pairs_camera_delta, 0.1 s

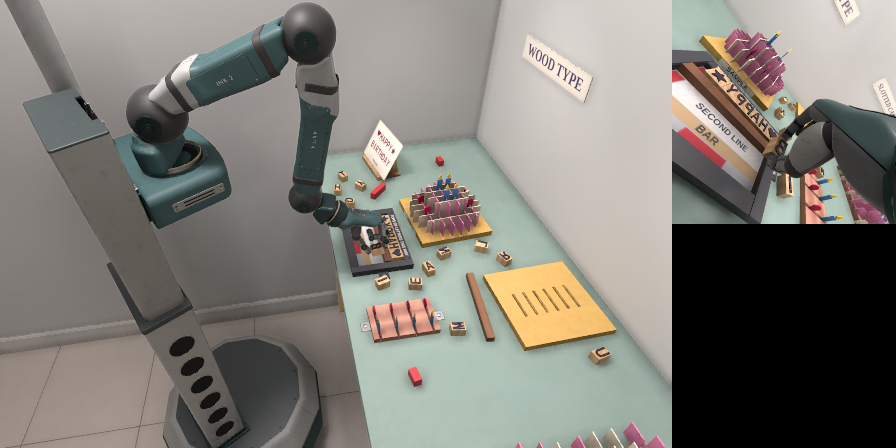R 102 57 1083, 33 79 51, 94 -33 -9, 15, tips 15 26 124, 15 67 125, 7 45 63. Base. Camera 824, -5 -75 -66

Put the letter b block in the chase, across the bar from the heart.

position x=-2 y=+10 z=+8 rotation rx=-0.7 ry=-0.4 rz=-0.2 grip=-15 thumb thumb_x=+1 thumb_y=+17 thumb_z=-4 index index_x=+2 index_y=-16 index_z=-5 middle middle_x=+0 middle_y=+0 middle_z=+0 | base forward=+0 left=+0 turn_left=+0.0
